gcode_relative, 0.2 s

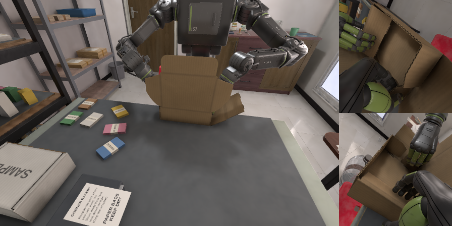R 489 -126 60, 1 9 -100, -1 100 9, 57, tips 15 11 124, 21 83 125, 4 85 126, -13 83 122, -28 85 109. L 508 77 46, 39 11 -91, 5 99 14, 0, tips 15 -39 124, 18 -52 124, 5 -50 125, -12 -49 121, -27 -48 109. Base. Camera 1048 18 437, -78 -17 -61, -21 98 -1

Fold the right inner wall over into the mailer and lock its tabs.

T1 G91 G1 X0.7 Y-0.4 Z-0.1 A0.0 B0.0 C0.0 S56.0
T1 M100 (middle) 0.5 -1.5 -0.7
